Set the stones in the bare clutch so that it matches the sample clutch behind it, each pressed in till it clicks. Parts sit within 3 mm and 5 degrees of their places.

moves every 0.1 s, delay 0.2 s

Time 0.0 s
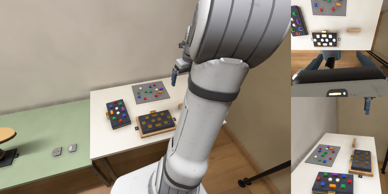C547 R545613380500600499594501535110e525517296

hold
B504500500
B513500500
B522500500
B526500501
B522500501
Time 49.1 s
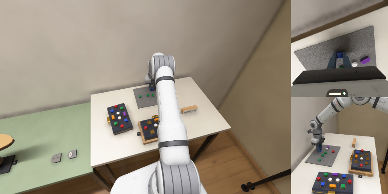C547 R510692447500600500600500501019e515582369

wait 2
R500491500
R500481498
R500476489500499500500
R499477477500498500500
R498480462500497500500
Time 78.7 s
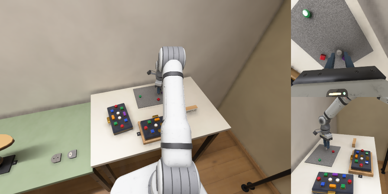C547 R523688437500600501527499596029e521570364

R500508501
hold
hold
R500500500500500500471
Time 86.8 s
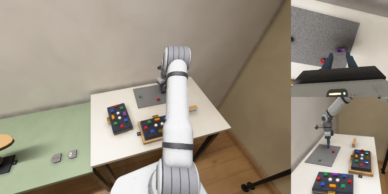C547 R532685440500600500586500552041e527572364

hold
R500499500500499500500
hold
hold
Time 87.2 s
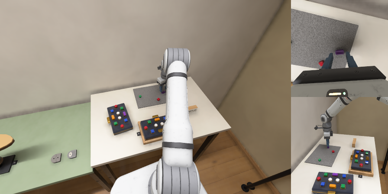C547 R532686440500600500585500552041e527572365

hold
R500508500
R501516500500500499500
R501517500
R500510500
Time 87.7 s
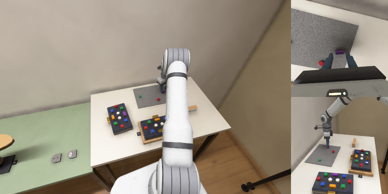C547 R532689440500600500585500552041e527574366

hold
R500501499
R500500500500500500460
R500500500500500500460
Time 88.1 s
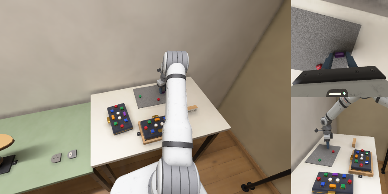C547 R532692440500600500585500552041e526576366

R500500500500500500460
R501500499500500500463
hold
hold
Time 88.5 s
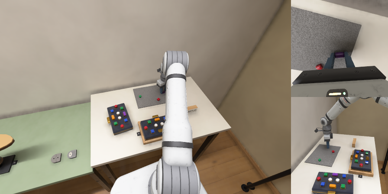C547 R532692440500600500585500552031e526576366

R500500500
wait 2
R500491500
R499482498
R498476491500501500500
R497477480500502500500
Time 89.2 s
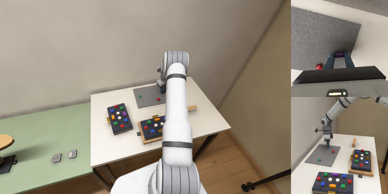C547 R532690440500600500585500552031e526574365

R496479466500504500500
R494482455500505500500
R493485449500505500500
R493488447499504500500
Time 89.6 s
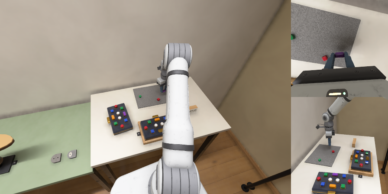C547 R531681430501600500587499549031e525559357

R493491447499504500500
R492493446499505501500
R492494446500505501500
R492494446500505500500
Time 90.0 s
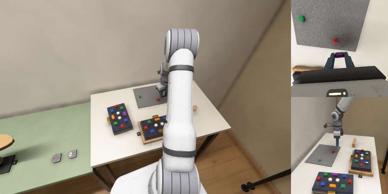C547 R528676409501600500590499543031e524545346

R492496447499505500500
R492497447499505500500
R493499447499505500500
R493499446500505500500
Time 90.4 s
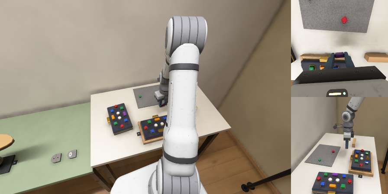C547 R525674387500600500593500537031e522535335

R493501447500504500500
R493503449499504500500
R494505456499504500500
R495507464500504500500
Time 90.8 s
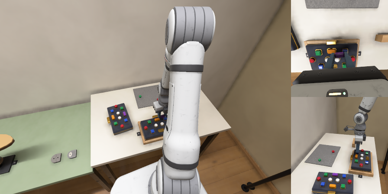C547 R522674365501600501595499530031e521529327

R497509474
R498509484499501501500
R499507493499501501500
R500504497
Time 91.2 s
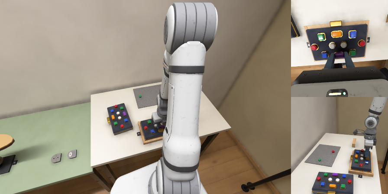C547 R520677352501600500596499526031e520529326

R500502499
hold
hold
hold
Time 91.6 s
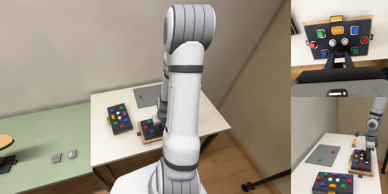C547 R520679350500600500597500525031e520529327

hold
R500501501
R501503502501499500500
R501505502
R501505500
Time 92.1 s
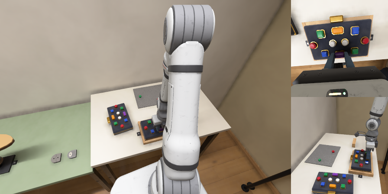C547 R520679351500600500597500526031e520530328

R500506500
R500507500
R500507500
R500508500
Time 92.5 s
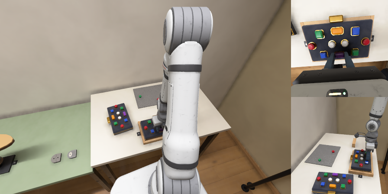C547 R520681351500600501596500526031e520531330

hold
hold
R500505500
R500501500
R500499500
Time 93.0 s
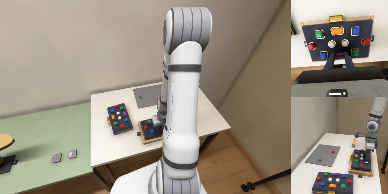C547 R520681351500600501596500526031e520531330

R500498500
hold
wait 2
R500499500500500500510
R500499500500500500508
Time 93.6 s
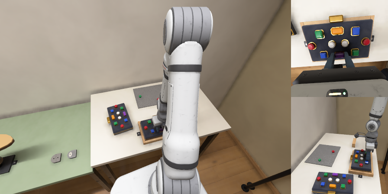C547 R520681351500600500596500526031e520531329

hold
R500499500
R500496500
R500489500
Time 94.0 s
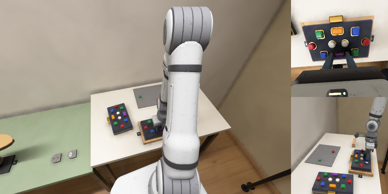C547 R520681351500600500596500526039e520531329

R500480501500500500540
R499472503500500500540
R497467510500500500540
R494462520500500500540
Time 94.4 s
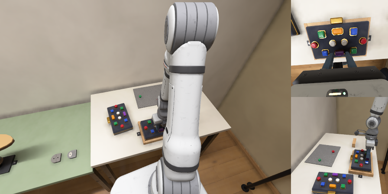C547 R520673352500600500596500526041e520526321

R493463526500500500540
R493470525500500500540
R495480520500500500540
R496487514500500500533
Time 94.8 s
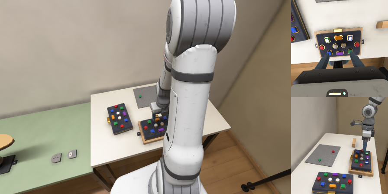C547 R517658362500600501596500526082e519521311

R498493508
R499497503
hold
hold
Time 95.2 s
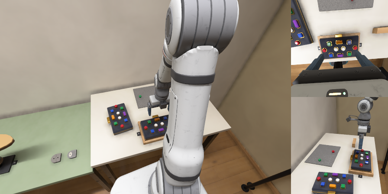C547 R516655365500600500596500526110e518521310

hold
hold
hold
hold
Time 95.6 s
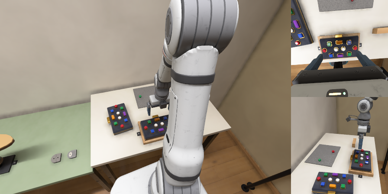C547 R516655365500600501596500526110e518521310

hold
hold
hold
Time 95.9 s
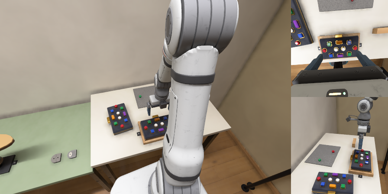C547 R516655365500600501596500526110e518521310

hold
hold
hold
hold
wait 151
done
